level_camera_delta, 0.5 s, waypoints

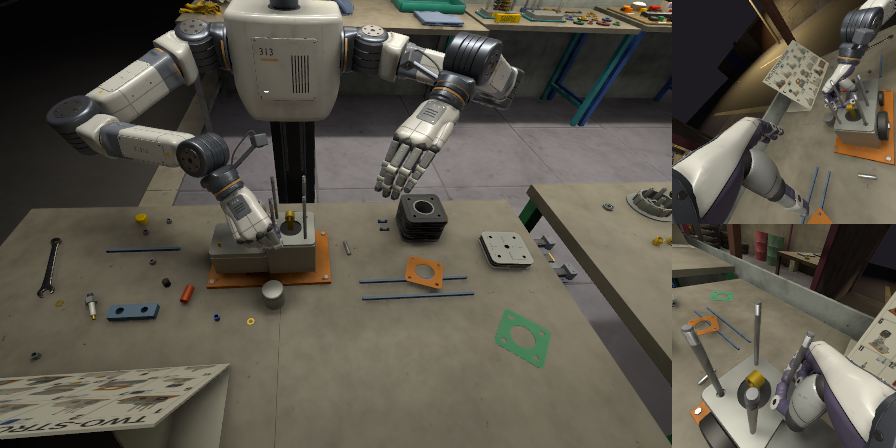R -97 515 441, 39 91 16, 42 -2 -91, 0, tips 22 36 103, 20 52 104, 6 45 63, -10 42 57, -22 42 51. L 133 352 463, -11 98 -13, 64 17 75, 96, tips 15 12 123, 21 -106 124, 4 -106 125, -13 -107 122, -28 -104 102. Base. Camera 626, 3 72 69, 100 -5 0

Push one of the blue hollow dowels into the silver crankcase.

R492493501502500502502t500496500i500504500m500500500r500500500l501500500 L500501496500500500500 B500500500
